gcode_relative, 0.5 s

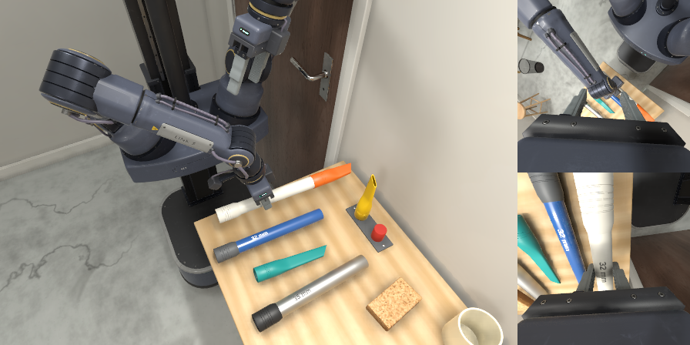R 416 76 75, 3 22 -98, -100 6 -2, 31. L 379 64 426, -5 -35 -93, -53 80 -28, 62. Camera 869 -126 815, -57 24 -78, 43 90 -4

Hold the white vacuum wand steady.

T1 G91 G1 X-12.9 Y-87.7 Z87.6 A14.3 B-6.3 C-27.6 S0.0
T2 G91 G1 X73.5 Y-6.6 Z-51.4 A-0.1 B0.0 C0.5 S61.7
